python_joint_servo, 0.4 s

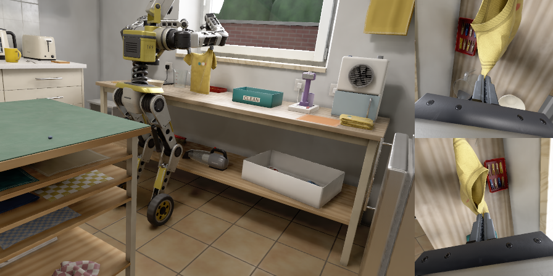R joints 95 14 -64 70 71 -102 -42, 572 -59 1121, 34 7 -94, 94 4 34, 4. L joints 112 30 -99 83 93 -81 -34, 562 134 1078, 35 -3 -94, -94 -6 -34, 3. Torso joints 397. Base. Camera -1353 -1382 1121, 80 54 -28, 58 -81 8
right.servo_j([1.666, 0.241, -1.122, 1.220, 1.239, -1.780, -0.733])
right.gripper.move(0.004)
left.servo_j([1.948, 0.530, -1.726, 1.456, 1.627, -1.405, -0.590])
left.gripper.move(0.003)
torso.move(0.397)
base.move(0.000, 0.000, 0.000)

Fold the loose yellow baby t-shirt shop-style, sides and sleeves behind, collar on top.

right.servo_j([1.575, 0.353, -1.143, 1.516, 1.255, -1.782, -0.562])
right.gripper.move(0.006)
left.servo_j([1.924, 0.612, -1.760, 1.682, 1.564, -1.355, -0.440])
left.gripper.move(0.000)
torso.move(0.395)
